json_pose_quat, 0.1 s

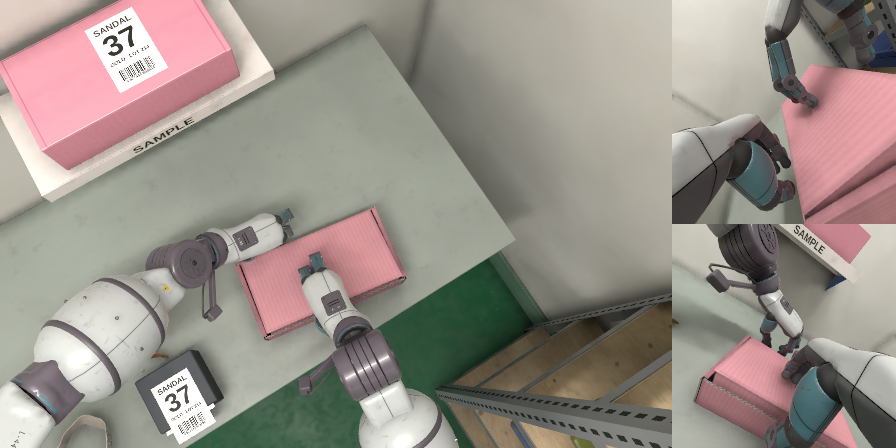R 517 -419 114, 11 -1 -99, 99 -13 11, 79, tips 21 9 153, 30 108 154, 6 110 154. L 688 -389 71, 24 -20 -95, 6 98 -19, 21, tips 21 -38 153, 30 -78 155, 6 -79 154. Base. Camera 392 -375 1245, 21 -12 -97, -49 -87 0
{"right": {"position": [0.517, -0.419, 0.114], "rotation": [0.040, 0.750, 0.659, 0.035], "gripper": 0.079, "thumb": [0.021, 0.009, 0.153], "index": [0.030, 0.108, 0.154], "middle": [0.006, 0.110, 0.154]}, "left": {"position": [0.688, -0.389, 0.071], "rotation": [0.122, 0.017, 0.988, -0.097], "gripper": 0.021, "thumb": [0.021, -0.038, 0.153], "index": [0.030, -0.078, 0.155], "middle": [0.006, -0.079, 0.154]}, "base": [0.000, 0.000, 0.000]}

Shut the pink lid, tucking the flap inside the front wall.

{"right": {"position": [0.511, -0.420, 0.105], "rotation": [-0.010, 0.751, 0.660, -0.006], "gripper": 0.078, "thumb": [0.022, 0.010, 0.153], "index": [0.030, 0.107, 0.154], "middle": [0.005, 0.105, 0.154]}, "left": {"gripper": 0.022, "thumb": [0.022, -0.037, 0.153], "index": [0.030, -0.079, 0.155], "middle": [0.006, -0.078, 0.154]}}
